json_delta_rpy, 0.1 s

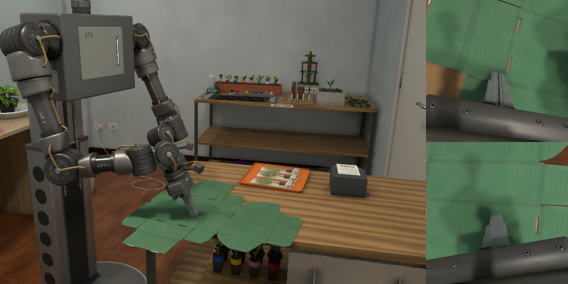R 529 -76 778, 39 13 -91, 33 -95 1, 0. L 407 80 778, 46 3 -89, 9 -100 1, 0. Base. Camera 1110 -1117 1350, -43 86 -28, 89 45 2

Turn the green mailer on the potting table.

{"left": {"position": {"x": 8.3, "y": 4.8, "z": 3.4}, "rotation": {"roll": 0.1, "pitch": 0.3, "yaw": -0.3}, "grip": 0.05}}
